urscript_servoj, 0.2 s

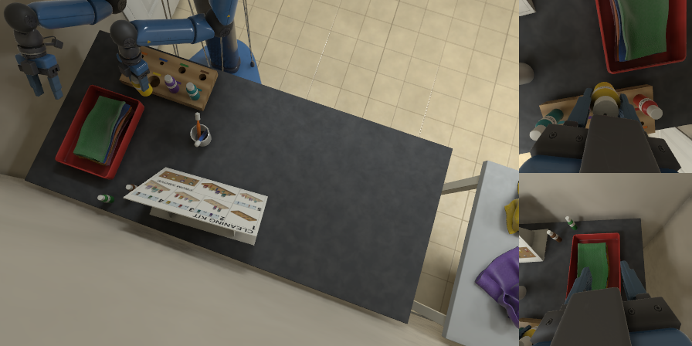R joints 16 8 125 15 -95 -17, 554 -294 262, 64 8 -77, 12 -99 0, 54. L joints -46 8 112 -6 -106 21, 399 -83 158, 24 -10 -97, -39 -92 0, 49. Torso joints 736. Base. Camera 768 485 1188, -17 -5 -98, -29 96 0
servoj([0.2795, 0.1354, 2.1784, 0.2540, -1.6521, -0.2950]) # right
rq_move(108) # right
servoj([-0.8069, 0.1461, 1.9501, -0.1092, -1.8526, 0.3602]) # left
rq_move(123) # left
set_torso([0.736])
set_base([0.000, 0.000, 0.0000])

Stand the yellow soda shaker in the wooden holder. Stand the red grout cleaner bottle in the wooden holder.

servoj([0.2785, 0.1315, 2.1815, 0.2531, -1.6504, -0.2945]) # right
servoj([-0.8747, 0.0975, 1.9770, -0.1223, -1.8369, 0.4241]) # left
rq_move(149) # left
set_base([0.000, 0.000, -0.0002])
